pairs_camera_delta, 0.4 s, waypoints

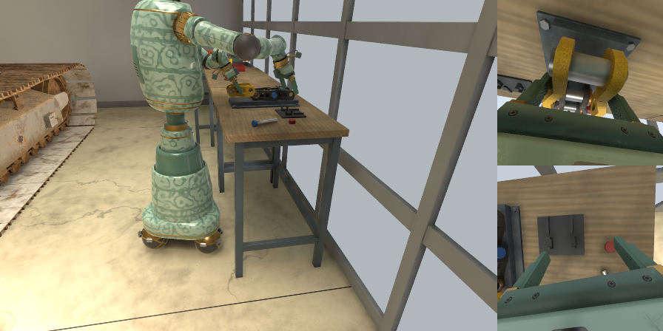R 196 -365 1402, 37 74 56, 35 45 -82, 110. L -54 -430 1663, 48 74 47, -18 -44 88, 91. Base. Camera 1281, 2 -90 -44

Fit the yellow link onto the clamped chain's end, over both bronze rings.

R: position x=-1 y=+0 z=+0 grip=+1 | L: position x=+18 y=+6 z=+7 rotation rx=+0.1 ry=+0.1 rz=-0.4 grip=-10 | base forward=+0 left=+0 turn_left=+0.0
